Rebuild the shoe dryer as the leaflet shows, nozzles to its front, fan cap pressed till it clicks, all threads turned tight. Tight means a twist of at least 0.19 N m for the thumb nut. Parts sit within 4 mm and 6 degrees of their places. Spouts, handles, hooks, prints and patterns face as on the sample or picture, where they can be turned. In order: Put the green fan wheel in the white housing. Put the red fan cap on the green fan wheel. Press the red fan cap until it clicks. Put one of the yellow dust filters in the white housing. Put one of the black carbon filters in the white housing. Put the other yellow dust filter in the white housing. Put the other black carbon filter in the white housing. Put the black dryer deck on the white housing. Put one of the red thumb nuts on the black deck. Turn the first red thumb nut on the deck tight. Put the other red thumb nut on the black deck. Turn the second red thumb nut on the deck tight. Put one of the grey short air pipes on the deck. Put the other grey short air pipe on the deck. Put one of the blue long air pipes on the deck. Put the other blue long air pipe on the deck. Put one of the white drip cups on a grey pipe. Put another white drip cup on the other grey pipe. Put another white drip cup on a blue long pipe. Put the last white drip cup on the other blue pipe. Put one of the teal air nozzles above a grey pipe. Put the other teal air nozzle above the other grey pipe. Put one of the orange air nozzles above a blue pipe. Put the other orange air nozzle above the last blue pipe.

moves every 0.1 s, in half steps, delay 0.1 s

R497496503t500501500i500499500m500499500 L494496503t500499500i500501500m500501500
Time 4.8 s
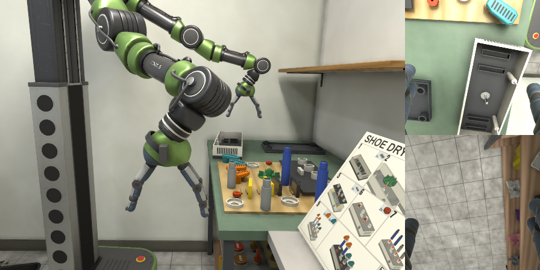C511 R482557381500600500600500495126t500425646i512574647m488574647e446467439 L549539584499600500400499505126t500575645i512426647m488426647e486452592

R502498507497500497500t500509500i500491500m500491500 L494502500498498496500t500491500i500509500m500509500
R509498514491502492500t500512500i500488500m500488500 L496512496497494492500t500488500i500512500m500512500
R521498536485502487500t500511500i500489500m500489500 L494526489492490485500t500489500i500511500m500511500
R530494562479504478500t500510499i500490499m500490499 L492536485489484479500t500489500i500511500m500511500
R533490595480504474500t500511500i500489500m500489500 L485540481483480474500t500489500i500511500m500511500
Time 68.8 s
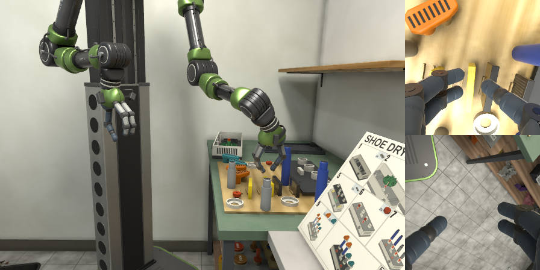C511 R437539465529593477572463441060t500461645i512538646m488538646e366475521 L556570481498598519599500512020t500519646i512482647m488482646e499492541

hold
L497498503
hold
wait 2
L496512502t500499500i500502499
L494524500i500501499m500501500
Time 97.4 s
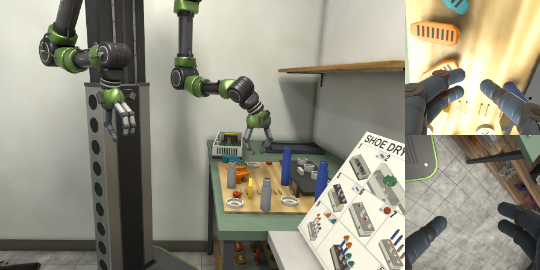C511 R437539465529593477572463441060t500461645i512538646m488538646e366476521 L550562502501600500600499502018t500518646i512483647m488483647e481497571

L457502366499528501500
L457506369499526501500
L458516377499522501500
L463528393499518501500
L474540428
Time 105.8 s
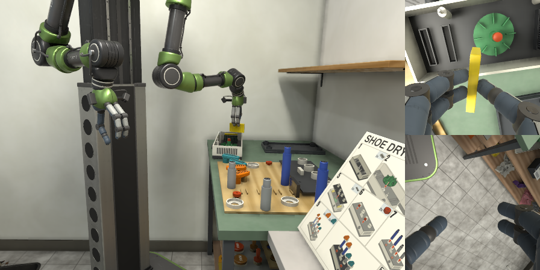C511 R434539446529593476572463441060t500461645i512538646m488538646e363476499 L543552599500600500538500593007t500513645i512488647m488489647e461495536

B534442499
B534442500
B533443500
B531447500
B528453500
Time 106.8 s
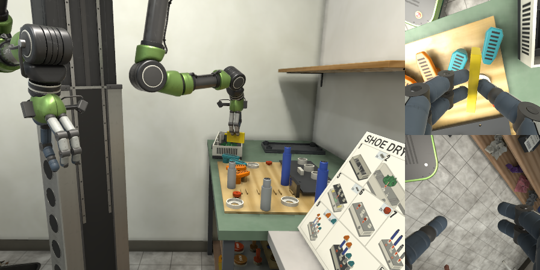C511 R425539391529593477572463441060t500461645i512538646m488538646e355475448 L535552545500600501538499592007t500513645i512489646m488489647e454495486

hold
L500502506
hold
hold
hold
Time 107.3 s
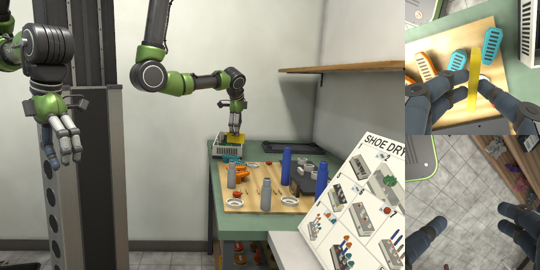C511 R426539393529593476572463441060t500461645i512538646m488538646e355475449 L536552547500600500538500592007t500513645i512489646m488489647e454495486

hold
hold
hold
hold
R500492500e500492500 L500492500e500492500
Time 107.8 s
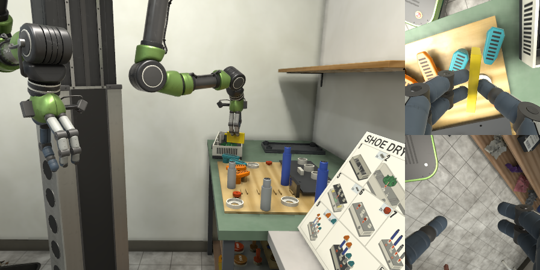C511 R426539393529593477572463441060t500461645i512538646m488538646e355476449 L535552546500600500538500592007t500513645i512489646m488489647e454495486

R499480499e500480500 L499478499e500480500
R499468499e500466500 L499466499e500466500
R499466499e500466500 L499466499e500466500
Re500476500 L500478500e500476500
R500490500
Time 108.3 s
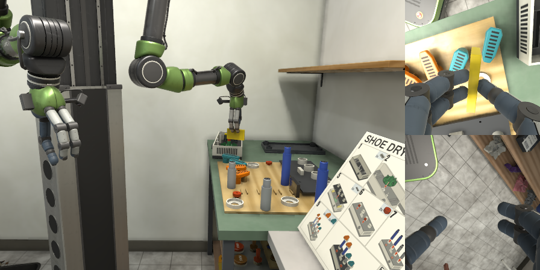C511 R425534392529593477572463441060t500461645i512538646m488538646e355470449 L535547546500600500538500592007t500513645i512489646m488489647e454490486

hold
hold
L500484500
L499476507500498500500
L496486531500492500500
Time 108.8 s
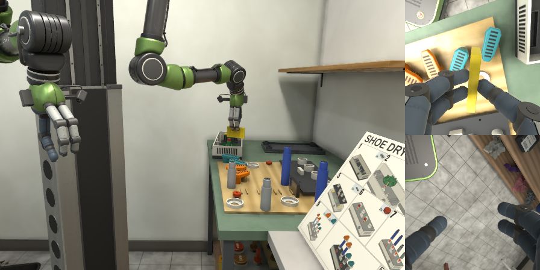C511 R426533393529593477572463441060t500461645i512538646m488538646e355470449 L536545546500600500538500593007t500513645i512489646m488489647e454490486

L493510561497486500500
L491528590497480500500
L491536608496478502500
L488536617497478500500
L487538618497478500500
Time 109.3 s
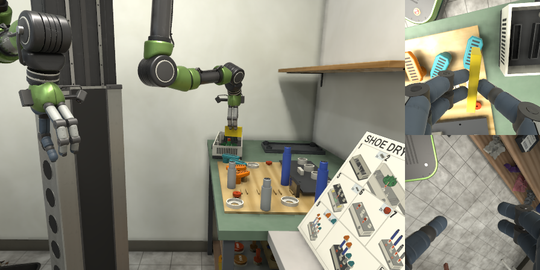C511 R426533392529593477572463441060t500461645i512538646m488538646e355470449 L534549561500600498527502596007t500513645i512489646m488489647e462491488

L487550610499482501500
L489566598499484501500
L489582577499488501500
L493586556
L496574531
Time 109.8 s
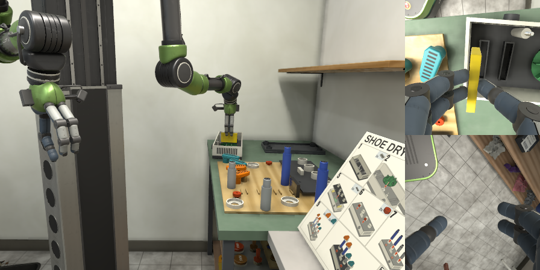C511 R426533393529593477572463441060t500461645i512538646m488538646e355470449 L532564582499600496515504599007t500513645i512489646m488489647e476492501

L498556514
L499534501
hold
L500504497
Lt500493497i500505498
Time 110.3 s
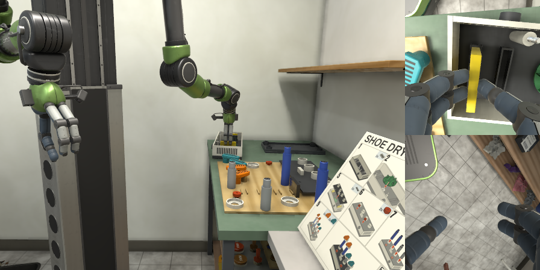C511 R426533393529593477572463441060t500461645i512538646m488538646e355470449 L532571584500600496515504599007t500513645i512489646m488489647e478492504

hold
hold
hold
hold
L498498496
hold
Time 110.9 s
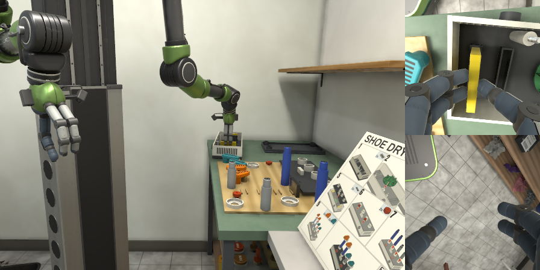C511 R426533393529593477572463441060t500461645i512538646m488538646e355470449 L532571584500600496515504599007t500513645i512489646m488489647e478492504

hold
hold
hold
L499498501500500492500
L497498500498502485500
hold
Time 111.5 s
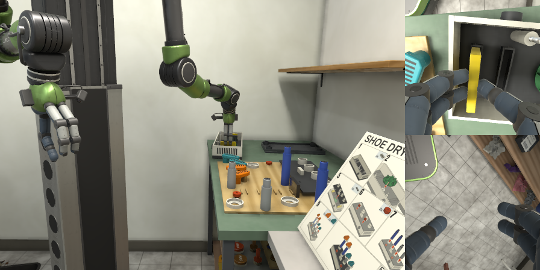C511 R426533393529593477572463441060t500461645i512538646m488538646e355470449 L532571584503600496515504599007t500513645i512489646m488489647e477492503

L499500499
L499502499500500497500
L499504499
L499506499
L499508499
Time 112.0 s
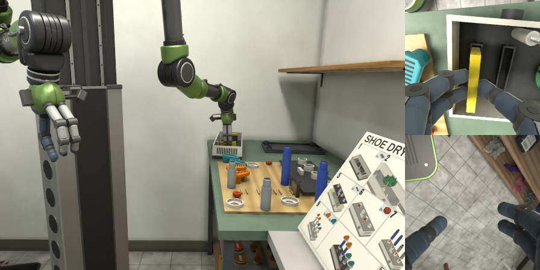C511 R426533393529593477572463441060t500461645i512538646m488538646e355470449 L531572584506600495516504599007t500513645i512489646m488489647e476492502

L497506500
L494504500
L497504500502500507500
L504506498503500514500
L508506497503500514500
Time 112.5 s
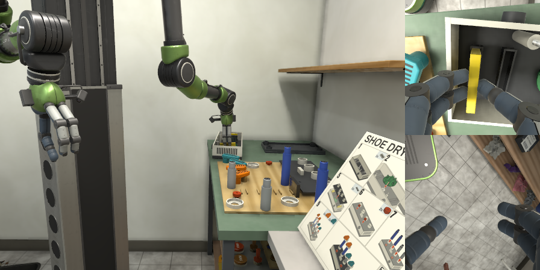C511 R426533393529593477572463441060t500461645i512538646m488538646e355470449 L531573584504600496516504599007t500513645i512489646m488489646e477492503

L507506498502500510500
hold
hold
hold
hold
hold
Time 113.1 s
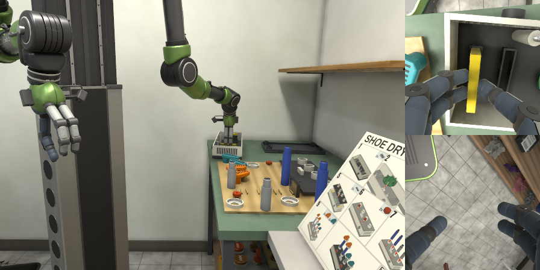C511 R426533393529593477572463441060t500461645i512538646m488538646e355470449 L532574584499600497516504599007t500513645i512489646m488489646e478492504

hold
hold
hold
L499500499
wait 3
L501498499t500495498i500505498m500505498
L501496499t500498499i500502499m500502499
L501494499t500501500i500499500m500499500
L499490499t500502500i500498500m500498500
L499478499t500502500i500497500m500498500
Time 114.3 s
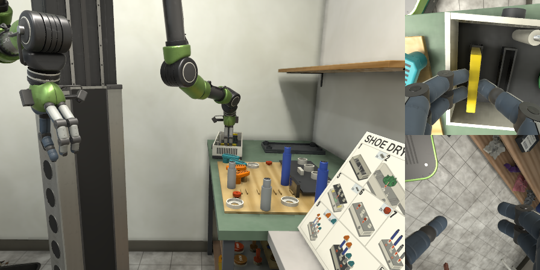C511 R426533393529593477572463441060t500461645i512538646m488538646e355470449 L532574584499600497516503599009t500514645i512488647m488488647e478492504

L501466493500502500500i500498500
L513458465503510500500m500498500
L527460432503522500500i500499500
L539470401506532500500
L547480383506540500500m500499500
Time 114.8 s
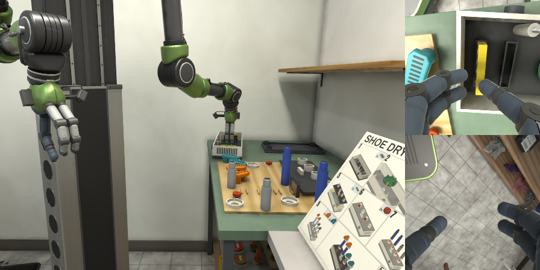C511 R426533393529593476572463441060t500461645i512538646m488538646e355470449 L535567578499600498522502597013t500516645i512485647m488486647e474492498

L548484376507544498500
L548484376506546500500
L548476379506546500500
L549468382506546500500
L549454385506546500500
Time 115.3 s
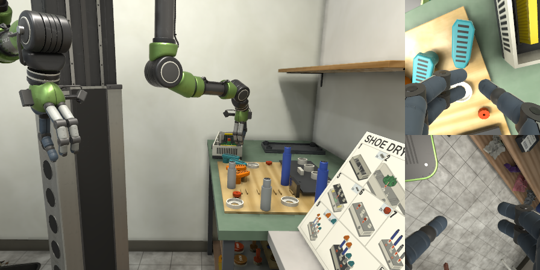C511 R426533392529593477572463441060t500461645i512538646m488538646e355470449 L545563553499600504551497586014t500516645i512485647m488485647e463491491

L547444386504546501500
L546434388504546501500
L546428390504546501500
L545426392503544503500
L546428390503544503500
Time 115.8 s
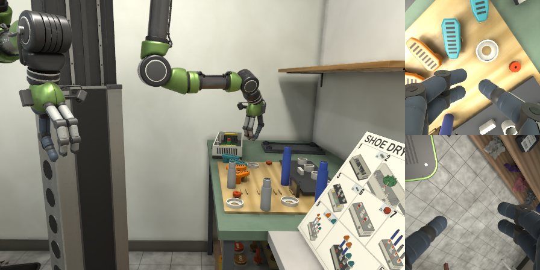C511 R426533392529593477572463441060t500461645i512538646m488538646e355470449 L554551530500600509576495564014t500516645i512485647m488485647e458491493

L547438389504546504500
L547448386504546504500
L549466382506546505500
L550478380506546505500
L551498376506544505500
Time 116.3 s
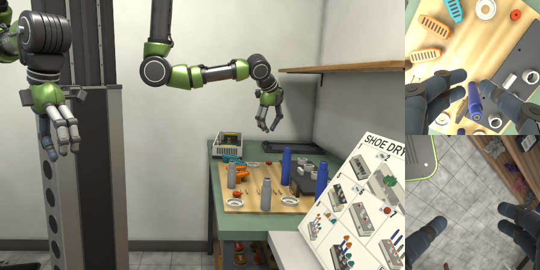C511 R426533393529593477572463441060t500461645i512538646m488538646e355470449 L564540507500599513593495536014t500516645i512485647m488485647e463492497

L551514376506544505500
L550534377505542507500
L547552386505538507500
L540576403503530506500
L531598425503524503500
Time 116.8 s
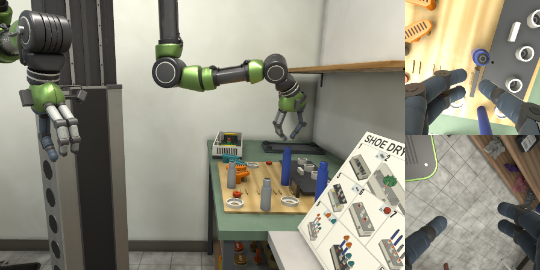C511 R426533392529593477572463441060t500461645i512538646m488538646e355470449 L575545482500598518600499507014t500516645i512485647m488485647e476492495

L516612455
L508612480
L500596494
L499570499
L497542500
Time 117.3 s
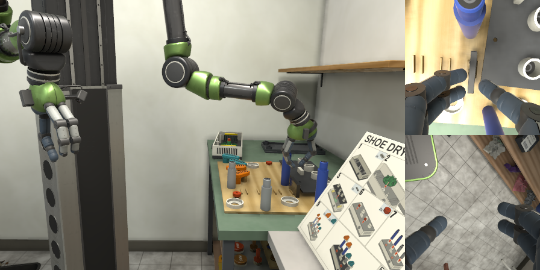C511 R426533392529593477572463441060t500461645i512538646m488538646e355470449 L578567475500598519600500499014t500516645i512485647m488485647e482491493

hold
hold
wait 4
L499498501
hold
hold
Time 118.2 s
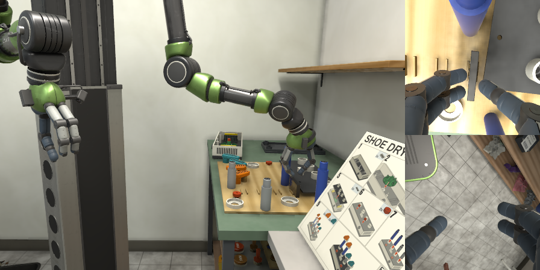C511 R426533392529593477572463441060t500461645i512538646m488538646e355470449 L578570475501598519600500499014t500516645i512485647m488485647e482491493

L499512504t500502500i500498500m500498500
L500526506
L502538504t500502500
L500540503
L500534500
L497526500
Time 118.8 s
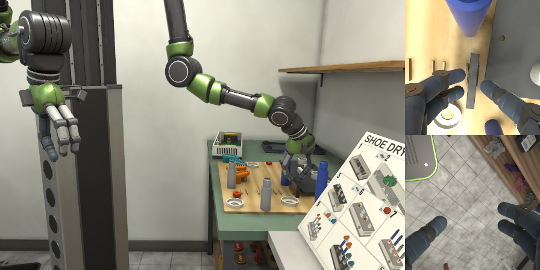C511 R426533392529593477572463441060t500461645i512538646m488538646e355470449 L578576475500598519600500499018t500518645i512483647m488483647e484491492

hold
hold
hold
hold
Lt500495500i500505500m500505500
L500502500
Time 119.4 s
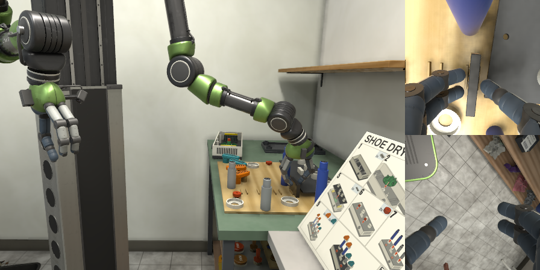C511 R426533392529593477572463441060t500461645i512538646m488538646e355470449 L578579475501598519600500499018t500518645i512483647m488483647e485491492

Li500505500m500505500
Lt500495500i500505500m500505500
Lt500501500i500502500m500503500
L499496501t500497499i500502499m500503499
L499482501t500494497i500505498m500505498
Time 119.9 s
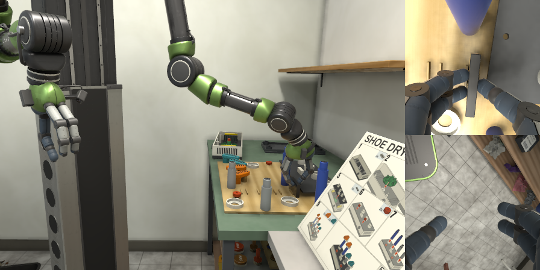C511 R426533392529593477572463441060t500461645i512538646m488538646e355470449 L578579475501598519600500499009t500514646i512488647m488488647e485491492

L499462501t500491496m500505497
L499430501i500506498m500506498
L497400500
L497376500t500493498m500506498
L497362500
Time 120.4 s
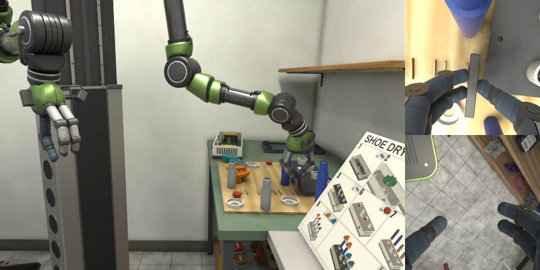C511 R426533392529593477572463441060t500461645i512538646m488538646e355470449 L578567475501598519600499499007t500512645i512488647m488488647e481492493

L495358506
L491360516500496500500
L481372539499490501500
L469388564499482501500
L456424593496474502500
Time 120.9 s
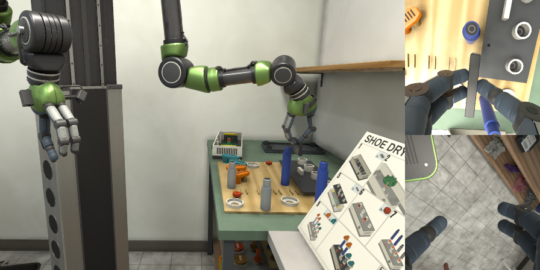C511 R426533392529593477572463441060t500461645i512538646m488538646e355470449 L576539479500598518600499502007t500512645i512488647m488488647e476492495

L447460611496468502500
L439496623496462502500
L439518626497460500500
L439532626497458500500
L440538624499456499500
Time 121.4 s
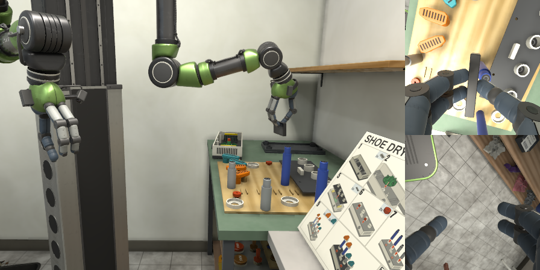C511 R426533393529593477572463441060t500461645i512538646m488538646e355470449 L565534502496599514597500526007t500512645i512488647m488488647e464492497

L440540624499454499500
L440542624500454500500
L440544624499454501500
L442546623499452501500
L442546623500452500500
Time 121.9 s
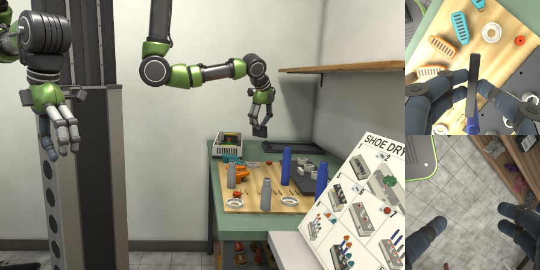C511 R426533392529593477572463441060t500461645i512538646m488538646e355470449 L554541525493599510585501553007t500512645i512488647m488488647e459491494

L440544622501452501500
L442540623503452503500
L442536623502452504500
L442530626502454504500
L439524629502454504500
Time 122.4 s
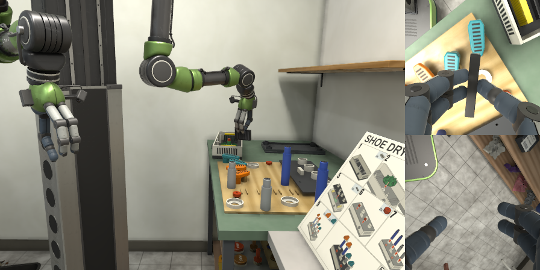C511 R426533392529593477572463441060t500461645i512538646m488538646e355470449 L541551553488599506559503580007t500512645i512488647m488488647e464492491

L439516632502456504500
L439510632503456506500
L439504632503458506500
L438502630503460506500
L442504626502464507500
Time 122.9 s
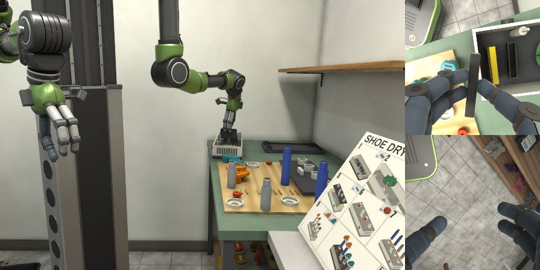C511 R426533393529593477572463441060t500461645i512538646m488538646e355470449 L528554579484599501531504595007t500512645i512488647m488488647e475492499

L447510614502470507500
L463522582502478504500
L477530549
L488526519
hold
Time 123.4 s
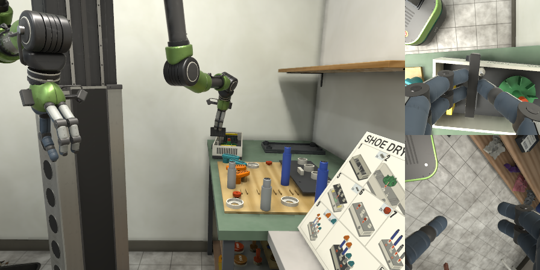C511 R426533393529593476572463441060t500461645i512538646m488538646e355470449 L519558598481598498514504599007t500512645i512488647m488488647e481491509

hold
L500500497
hold
hold
hold
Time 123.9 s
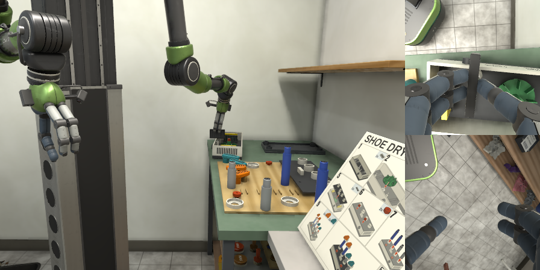C511 R426533393529593477572463441060t500461645i512538646m488538646e355470449 L519560598481598499514504599007t500512645i512488647m488488647e481491510

hold
L500498497
Lt500494498i500507497m500507497
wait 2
L514500497
L529502494499500499500
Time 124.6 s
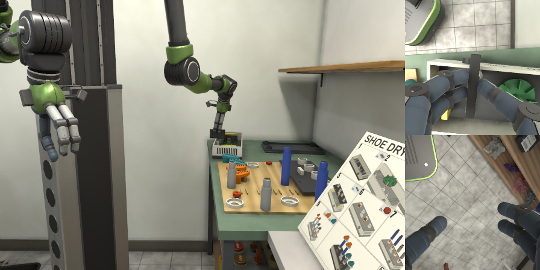C511 R426533393529593477572463441060t500461645i512538646m488538646e355470449 L519559598481598499514504599007t500513645i512489647m488489647e481491510

L546506491497500494500
L558512490497500492500
L556526489497500492500
L552538491498500493500
L536546493498500496500
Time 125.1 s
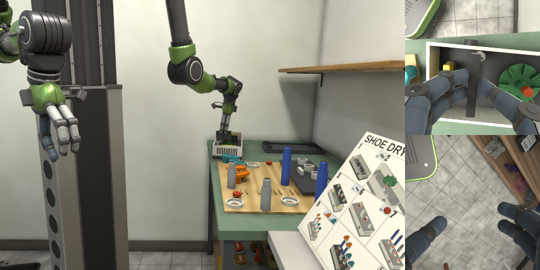C511 R426533393529593477572463441060t500461645i512538646m488538646e355470449 L529563597485599497514505599007t500513645i512489647m488489647e485490513

L524548495
L513540495
L506530497500500497500
L501518499
L499510499
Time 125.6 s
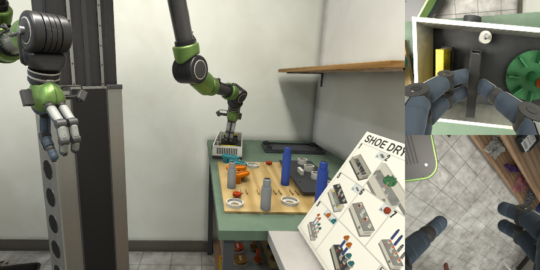C511 R426533393529593476572463441060t500461645i512538646m488538646e355470449 L534571596486599497514505599007t500513645i512489647m488489647e488489516

L499504499
L499502499
L499504499
L499506499
L496506499
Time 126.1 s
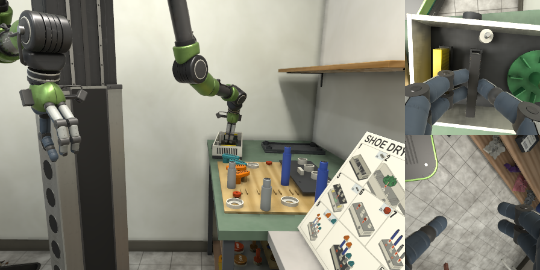C511 R426533393529593477572463441060t500461645i512538646m488538646e355470449 L534573596487599497514505599007t500513645i512489647m488489647e488489516

L493504499500500503500
L497504500500500508500
L504506498502500515500
L508506497503500514500
L506506497502500510500
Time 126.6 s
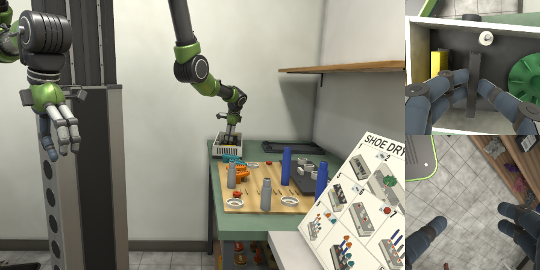C511 R426533393529593477572463441060t500461645i512538646m488538646e355470449 L533574596482598497514506599007t500513645i512489646m488489647e490488518

L503502497
hold
hold
hold
hold
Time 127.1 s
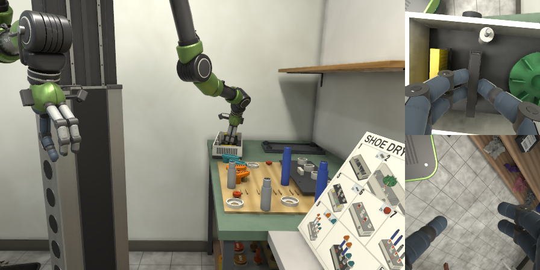C511 R426533393529593476572463441060t500461645i512538646m488538646e355470449 L534575596479598498514506599007t500513645i512489646m488489647e491487519

L499504499
L499508499
L499510499
L499508499
hold
